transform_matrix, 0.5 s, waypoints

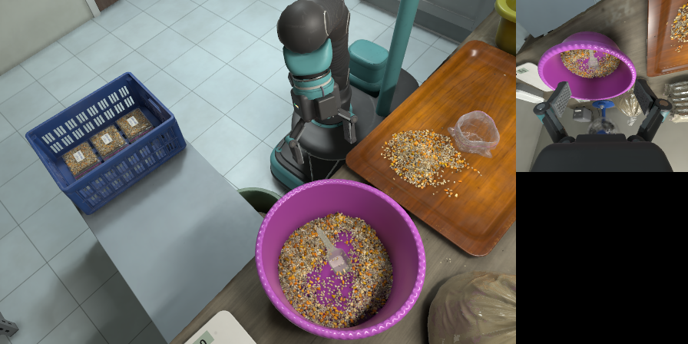R 543 339 991, 16 37 -92, -92 39 -1, 96. Camera 904 594 1613, -33 -43 -84, -69 72 -10
matrix: -0.359 -0.919 0.164 0.543 -0.843 0.395 0.366 0.339 -0.401 -0.007 -0.916 0.991; gripper: 0.096

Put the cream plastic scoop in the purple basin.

done
